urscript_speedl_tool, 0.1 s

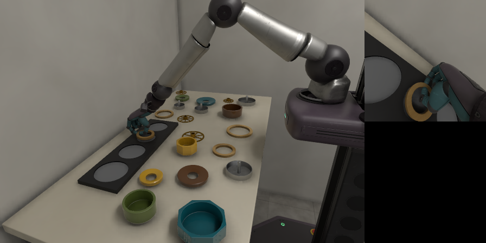R -206 469 881, -3 100 1, -94 -3 34, 1, tips 18 34 106, 19 56 108, 6 45 63, -10 43 56, -22 42 51. Base. Camera 490, -2 42 91, 100 5 0

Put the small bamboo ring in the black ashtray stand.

speedl(in_tool([-0.002, -0.005, 0.024, 0.00, 0.00, 0.00]), a=5)
rq_move(255)
set_thumb([0.000, 0.000, 0.000])
set_index([0.000, 0.000, 0.000])
set_middle([0.000, 0.000, 0.000])
set_ring([0.000, 0.000, 0.000])
set_little([0.000, 0.000, 0.000])
set_base([0.000, 0.000, 0.00])
